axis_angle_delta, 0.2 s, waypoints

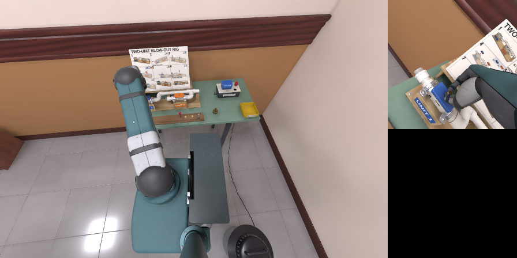R 312 -667 153, 0 1 -100, 33 -94 -1, 1, tips 15 36 124, 17 58 126, 7 45 63. Base. Head -90 58. Camera -60 103 913, 0 -53 -85, -100 0 0

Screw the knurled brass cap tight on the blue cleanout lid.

position: 0.0 0.1 0.0; rotation: 0.55 -0.57 0.61 0.2; gripper: 0.5; thumb: -0.1 -0.5 0.0; index: 0.1 0.4 0.0; middle: 0.0 0.0 0.3
base: 0.0 0.0 0.0
